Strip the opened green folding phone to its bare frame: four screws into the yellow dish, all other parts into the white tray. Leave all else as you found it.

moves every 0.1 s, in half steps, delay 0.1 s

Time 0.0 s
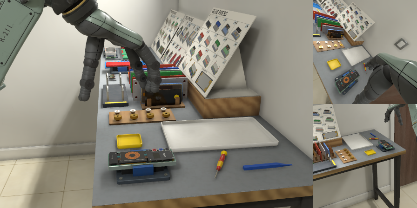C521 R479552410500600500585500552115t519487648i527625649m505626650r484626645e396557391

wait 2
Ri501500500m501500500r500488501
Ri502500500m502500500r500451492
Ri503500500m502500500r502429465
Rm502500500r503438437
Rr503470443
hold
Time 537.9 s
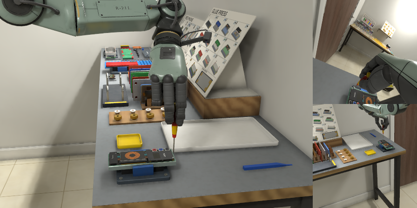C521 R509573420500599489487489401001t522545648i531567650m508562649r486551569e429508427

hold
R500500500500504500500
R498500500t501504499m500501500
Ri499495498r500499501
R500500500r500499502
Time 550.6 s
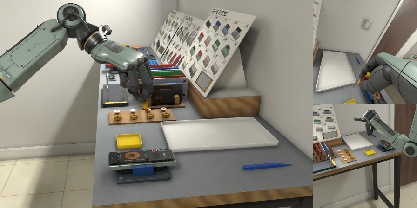C521 R489571454530595504579477444002t521544648i532567650m508563649r486550573e385564418

R500500500e516534513
Re514528512
Re512522510
R500502500e510518508
Re508514506
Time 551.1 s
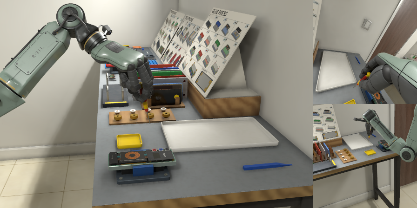C521 R489571454530595504579477444002t521544648i532567650m508563649r486550573e389573421

hold
Re504506502
hold
hold
hold
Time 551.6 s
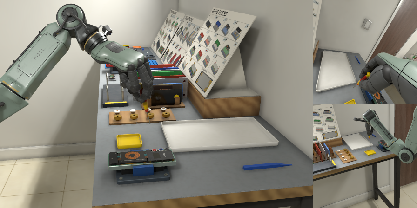C521 R489571454530595504579477444002t521544648i532567650m508563649r486550573e391575422

R522500493490498508500
R547498486477494515500m500501501
R573498478467490523500
R589502473461488529500r500499501
R591504471459488531500
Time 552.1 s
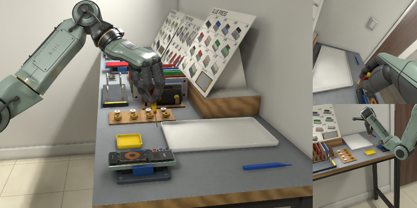C521 R498571450520597490584478451002t521544648i532567650m508563650r486550573e401571427

R587508473459486531500
R581512475461486529500
R575514476463488525500r500500501
R569518476465488523500
R561522480467488521500i499496499
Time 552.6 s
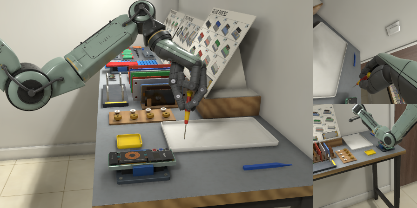C521 R520573441495589454594489468002t521544648i532567650m508563650r486549574e424558435

R555522480469490521500
R549526480475490517500
R545534475482492511500
R539540473490496506500
R533544473
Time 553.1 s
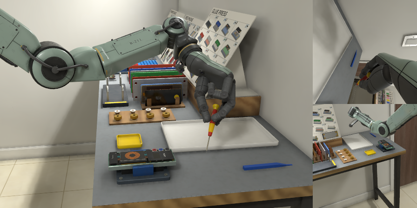C521 R535580434484572432597500477002t521544648i532567651m508563650r486549575e437546439

R525546475500498498500
R519544479
R512536486
R506526496
R502520504
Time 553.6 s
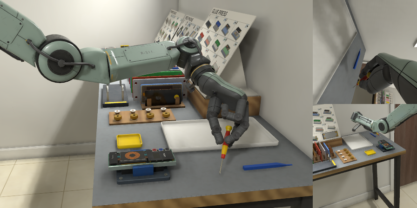C521 R541591428484570431597501478002t521544648i532567651m508563650r486549575e442543437

R500520510
R502522514
R501522516
R502524514
R502524512502498498500
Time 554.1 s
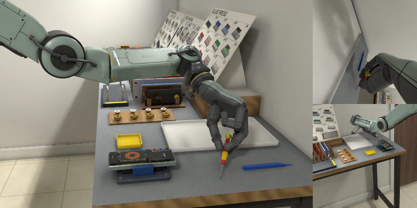C521 R542597430484570430598500478002t521544648i532567651m507563649r486549575e443540439

R500524510
R498526510502500500500t499503499i498495498
R500518506t499502500i499497499m500502501
Rt500501500i500499500m500501501
Rt500501500i501500500m500502501
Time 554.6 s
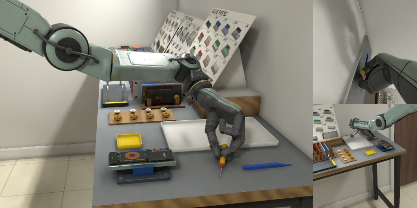C521 R542602433485570431598500478003t522543649i532569651m507560648r486549575e445537441

Rt500500499i500501500m500503501
Rm500504501
Rt500499499i500503500m500505501
Rt499495500i500507500m500511502r500500501
Rt498490500i500512499m501518502r500499503
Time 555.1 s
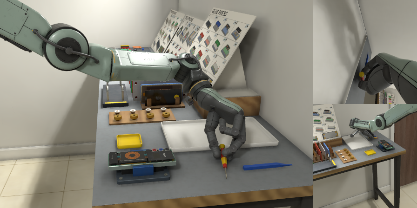C521 R542602433485571431598500478005t522541648i532569651m507562648r486549575e445537441

Rt498489500i500514499m501520502r500499504
Rt498495500i499512499m501509501
Rt499500500i499508499m500501500r500500502
Rt499503500i499504500m500497500
Ri500497501r500500501
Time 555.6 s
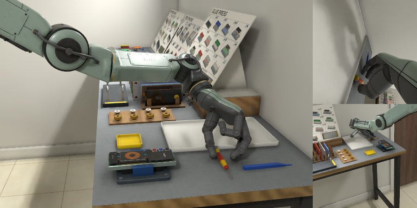C521 R542603433485571431598500478032t520532649i531584649m508580650r486548579e445537441

R500500500i500494501
Ri500494501
Ri500495500
hold
Ri500497500
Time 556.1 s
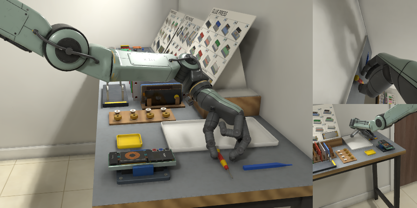C521 R542603433485571431598500478026t520534648i530579650m508579650r486548580e445537441

R500486500
R500466500
R500454500i500501500
R498452500
R498468498
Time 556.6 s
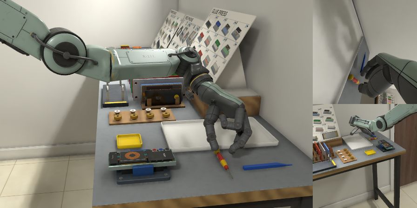C521 R542597433485571431598500479025t520534649i530577650m508579650r486548580e443540440

R500486500
hold
hold
R500496500510496500500
R498490498522490499500
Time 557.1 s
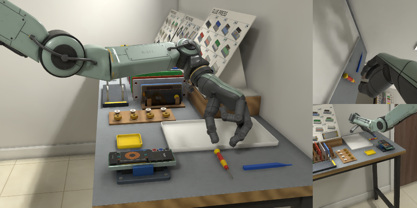C521 R542593433485571431598500478025t520534648i530578650m508579650r486548580e443540440

R496488496532488499500
R496486496538486499500
R496486496540484497500
R496488496542482497500
R496486496544482499500
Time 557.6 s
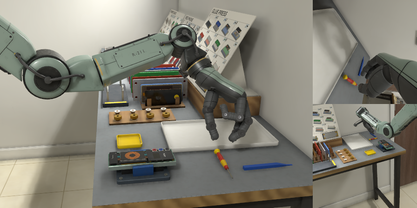C521 R541590433493589454600503491025t520534648i530578650m508579650r486548580e435552429

R498486494546482500500
R498486494546484498500
R498490494542486499500
R498492496532488499500
R500496498516494499500
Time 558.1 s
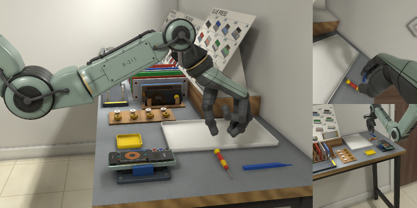C521 R541587434500600492600501509025t520534648i530578650m508579650r486548580e432557417

R500500500506498500500
hold
hold
hold
R500524500
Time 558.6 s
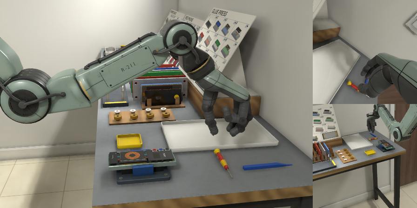C521 R541586434500600500599500512025t520534648i530578650m508579650r486548580e431558414

R500548500500502500500
R500564500
R500566500500502500500
R498552500
R498532500
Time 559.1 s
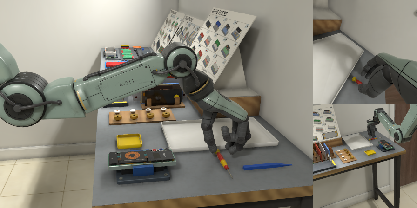C521 R541600434499600500599501511025t520534648i530578650m508579650r486548580e429560414

R500520500
R500518500
R500512500
hold
hold
